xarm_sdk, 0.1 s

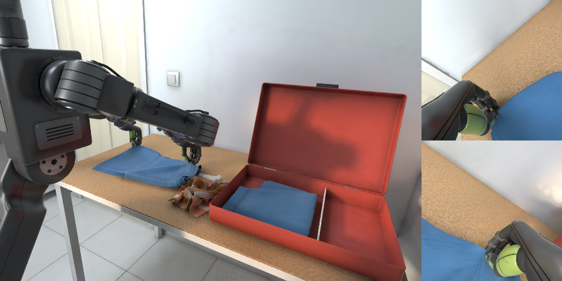R 580 -132 35, 5 0 -100, 98 -20 5, 0, tips 18 48 120, 22 59 126, 4 54 124, -13 52 122, -27 53 109. L 614 233 33, 6 0 -100, -100 -1 -6, 0, tips 17 -48 121, 24 -58 126, 4 -54 124, -13 -50 122, -27 -52 109. Base. Camera -297 -704 501, 84 44 -33, 48 -88 4
right.set_servo_cartesian([579.9, -131.5, 35.4, 177.0, -0.5, 78.3])
right.set_gripper_position(0)
right.move_thumb(17.7, 48.1, 120.2)
right.move_index(21.5, 58.7, 125.5)
right.move_middle(4.3, 53.7, 124.1)
right.move_ring(-12.7, 52.1, 122.0)
right.move_little(-27.3, 53.3, 109.4)
left.set_servo_cartesian([613.7, 233.4, 32.7, -176.8, 0.0, -89.6])
left.set_gripper_position(0)
left.move_thumb(17.4, -48.3, 120.9)
left.move_index(24.1, -57.6, 126.1)
left.move_middle(4.0, -54.0, 124.5)
left.move_ring(-12.8, -49.8, 122.0)
left.move_little(-27.4, -51.5, 108.9)
base.move(0.0, 0.0, 0.0)

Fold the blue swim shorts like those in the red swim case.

right.set_servo_cartesian([580.9, -131.2, 31.7, 176.9, -0.5, 78.3])
right.move_thumb(18.5, 64.3, 111.9)
right.move_index(20.0, 42.4, 119.3)
right.move_middle(4.6, 49.2, 121.9)
right.move_ring(-12.7, 52.0, 122.0)
right.move_little(-27.4, 53.6, 109.4)
left.set_servo_cartesian([614.3, 234.1, 27.9, -176.8, 0.0, -89.6])
left.move_thumb(18.3, -66.2, 111.7)
left.move_index(20.3, -39.8, 118.0)
left.move_middle(4.8, -48.3, 121.2)
left.move_ring(-12.8, -49.7, 122.0)
left.move_little(-27.4, -51.4, 108.9)
base.move(0.0, -0.1, 0.0)
